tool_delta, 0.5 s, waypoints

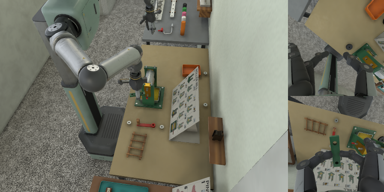R -82 965 775, -1 100 0, -13 -1 99, 15, tips 0 -17 128, 23 78 145, 0 15 130, -23 89 140. L 2 953 1370, 0 100 -1, 50 0 -87, 38, tips 0 29 145, 23 -100 131, 0 -27 147, -23 -103 129. Base. Camera 1277, -4 78 62, 100 5 0

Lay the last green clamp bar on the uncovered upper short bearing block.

R482549505500500395486t500506497i500500500m500488493r500501500 L500500500500500500499t500500500i500497497m500500500r500499500 B500500500
